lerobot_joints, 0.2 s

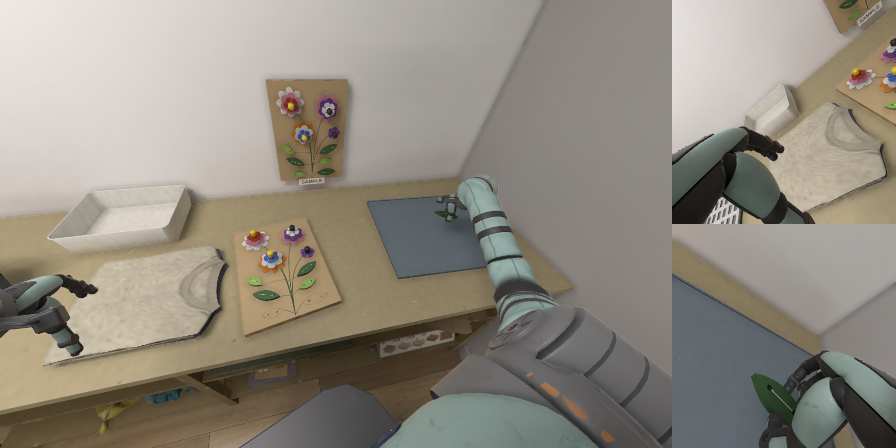R joints 11 49 30 77 50 -86 48, 409 -687 94, 0 0 -100, 64 -77 0, 14, tips 14 21 91, 15 56 92, 6 38 53. L joints 42 47 -16 136 105 -149 115, 419 206 253, 0 0 -100, -100 0 0, 81, tips 13 10 103, 18 -89 104, 3 -90 105. Torso joints 276. Base. Head -30 40. Camera 112 -44 608, 60 -38 -70, -50 -87 4
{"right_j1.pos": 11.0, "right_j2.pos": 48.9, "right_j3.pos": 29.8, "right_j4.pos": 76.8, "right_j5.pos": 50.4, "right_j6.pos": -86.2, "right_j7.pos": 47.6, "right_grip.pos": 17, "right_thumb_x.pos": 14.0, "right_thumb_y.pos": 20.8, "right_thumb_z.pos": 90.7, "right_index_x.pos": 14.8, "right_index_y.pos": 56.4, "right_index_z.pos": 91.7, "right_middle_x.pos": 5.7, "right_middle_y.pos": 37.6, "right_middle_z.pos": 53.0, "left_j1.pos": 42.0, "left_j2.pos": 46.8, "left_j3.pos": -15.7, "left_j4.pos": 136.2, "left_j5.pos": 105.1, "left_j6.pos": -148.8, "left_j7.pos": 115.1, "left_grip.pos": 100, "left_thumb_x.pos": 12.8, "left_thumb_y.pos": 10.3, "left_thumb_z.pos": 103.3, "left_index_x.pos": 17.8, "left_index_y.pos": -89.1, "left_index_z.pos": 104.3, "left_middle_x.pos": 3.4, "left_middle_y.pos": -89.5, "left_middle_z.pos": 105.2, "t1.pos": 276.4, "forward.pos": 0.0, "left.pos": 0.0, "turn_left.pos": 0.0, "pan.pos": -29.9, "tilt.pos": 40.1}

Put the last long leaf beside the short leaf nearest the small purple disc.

{"right_j1.pos": 11.1, "right_j2.pos": 49.0, "right_j3.pos": 29.8, "right_j4.pos": 76.6, "right_j5.pos": 50.3, "right_j6.pos": -86.1, "right_j7.pos": 47.5, "right_grip.pos": 0, "right_thumb_x.pos": 14.0, "right_thumb_y.pos": 23.9, "right_thumb_z.pos": 89.3, "right_index_x.pos": 15.6, "right_index_y.pos": 50.5, "right_index_z.pos": 89.7, "right_middle_x.pos": 5.7, "right_middle_y.pos": 37.2, "right_middle_z.pos": 53.2, "left_j1.pos": 42.1, "left_j2.pos": 46.7, "left_j3.pos": -15.8, "left_j4.pos": 136.1, "left_j5.pos": 105.0, "left_j6.pos": -148.9, "left_j7.pos": 115.1, "left_grip.pos": 100, "left_thumb_x.pos": 12.8, "left_thumb_y.pos": 10.3, "left_thumb_z.pos": 103.3, "left_index_x.pos": 17.8, "left_index_y.pos": -89.1, "left_index_z.pos": 104.3, "left_middle_x.pos": 3.4, "left_middle_y.pos": -89.5, "left_middle_z.pos": 105.2, "t1.pos": 276.4, "forward.pos": 15.1, "left.pos": 60.9, "turn_left.pos": -3.2, "pan.pos": -29.9, "tilt.pos": 40.1}
